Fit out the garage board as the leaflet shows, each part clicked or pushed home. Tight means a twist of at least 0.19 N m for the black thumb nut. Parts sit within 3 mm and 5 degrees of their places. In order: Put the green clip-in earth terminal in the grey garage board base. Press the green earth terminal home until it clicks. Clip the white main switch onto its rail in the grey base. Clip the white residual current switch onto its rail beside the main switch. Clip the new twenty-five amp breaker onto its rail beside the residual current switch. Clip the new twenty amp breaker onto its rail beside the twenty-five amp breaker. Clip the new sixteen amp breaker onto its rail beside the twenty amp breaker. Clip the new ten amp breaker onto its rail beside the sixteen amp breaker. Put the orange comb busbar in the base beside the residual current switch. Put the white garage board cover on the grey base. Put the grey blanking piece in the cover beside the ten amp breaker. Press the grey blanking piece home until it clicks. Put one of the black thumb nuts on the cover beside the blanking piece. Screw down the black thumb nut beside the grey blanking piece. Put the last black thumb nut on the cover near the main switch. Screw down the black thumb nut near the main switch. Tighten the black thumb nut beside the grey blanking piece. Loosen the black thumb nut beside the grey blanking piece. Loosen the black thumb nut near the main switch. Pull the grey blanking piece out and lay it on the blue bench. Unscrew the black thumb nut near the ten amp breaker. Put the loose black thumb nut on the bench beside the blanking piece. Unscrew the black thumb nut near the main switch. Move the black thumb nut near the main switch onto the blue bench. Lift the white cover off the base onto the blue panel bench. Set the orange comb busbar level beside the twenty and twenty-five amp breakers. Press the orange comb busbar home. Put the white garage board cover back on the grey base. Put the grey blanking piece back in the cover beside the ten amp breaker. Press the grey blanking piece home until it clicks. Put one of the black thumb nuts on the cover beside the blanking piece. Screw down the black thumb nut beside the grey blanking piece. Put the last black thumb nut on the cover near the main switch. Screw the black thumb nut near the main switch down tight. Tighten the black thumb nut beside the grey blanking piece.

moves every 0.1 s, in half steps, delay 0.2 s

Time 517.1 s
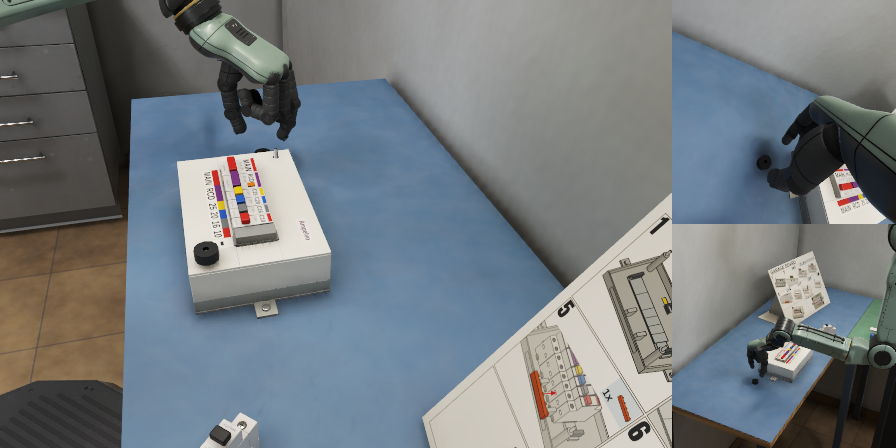C538 R475598432500600499597500476029t519523648i519590650m508553589r486549580e369542393

hold
hold
R502514499t500503500i500497500
R500528497t500506500i500494500
R500528497
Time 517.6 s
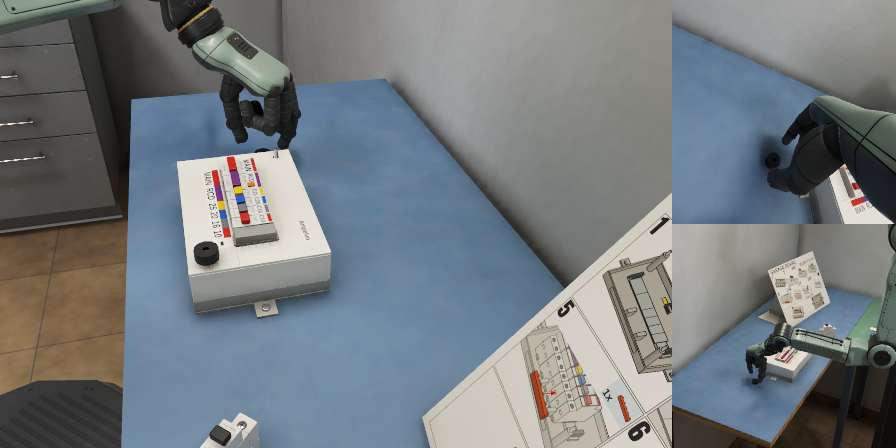C538 R475601432500600500597500476029t519523648i519590650m508553589r486549580e369542393

R499522498t500504500i500494500
R500514500t500503500i501494500
Rt500503500i501494500
R500502500t500504500i501494500
R500500500498500501500t500504500i500494500
